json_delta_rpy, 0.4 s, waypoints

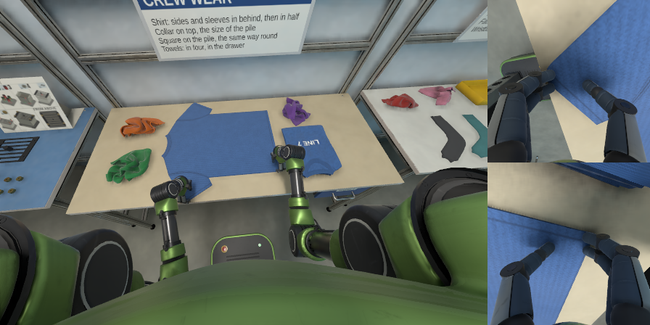R 527 -238 818, 0 0 -100, -94 -34 0, 42, tips 0 -30 146, 12 29 146, -12 29 147. L 402 255 818, 0 0 -100, 96 -26 0, 41, tips 0 30 146, 12 -29 147, -12 -29 146. Base. Head -6 60. Camera 96 -6 1639, 49 -5 -87, -10 -100 0

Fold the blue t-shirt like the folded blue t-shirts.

{"right": {"position": {"x": -0.5, "y": 0.0, "z": -2.6}, "rotation": {"roll": 0.2, "pitch": 0.0, "yaw": 0.0}, "grip": 0.27, "thumb": {"thumb_x": 0.0, "thumb_y": 5.0, "thumb_z": 0.0}, "index": {"index_x": 0.0, "index_y": -3.9, "index_z": 0.1}, "middle": {"middle_x": 0.0, "middle_y": -4.5, "middle_z": -0.1}}, "left": {"position": {"x": 0.2, "y": -0.1, "z": -2.7}, "grip": 0.27, "thumb": {"thumb_x": 0.0, "thumb_y": -4.6, "thumb_z": -0.3}, "index": {"index_x": 0.0, "index_y": 4.6, "index_z": -0.1}, "middle": {"middle_x": 0.0, "middle_y": 3.6, "middle_z": -0.2}}, "head": {"pan": -0.1, "tilt": 0.0}}
